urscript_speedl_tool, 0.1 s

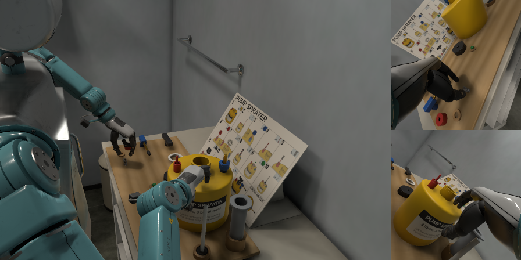R 28 530 656, 26 85 46, 41 -52 75, 70, tips 15 4 124, 24 89 125, 7 89 126. L -232 627 990, 0 100 0, -99 0 11, 15, tips 15 -26 124, 16 -68 125, 6 -44 74. Base. Camera 696, 2 47 88, 100 -5 0

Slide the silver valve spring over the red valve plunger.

speedl(in_tool([0.000, 0.000, 0.000, 0.00, 0.00, 0.00]), a=5) # right
rq_move(70) # right
set_thumb([0.000, 0.000, 0.000]) # right
set_index([0.000, 0.000, 0.000]) # right
set_middle([0.000, 0.000, 0.000]) # right
speedl(in_tool([-0.002, 0.002, 0.006, 0.00, 0.00, 0.00]), a=5) # left
rq_move(214) # left
set_thumb([0.000, 0.000, 0.000]) # left
set_index([0.000, 0.000, 0.000]) # left
set_middle([0.000, 0.000, 0.000]) # left
set_base([0.000, 0.000, 0.00])
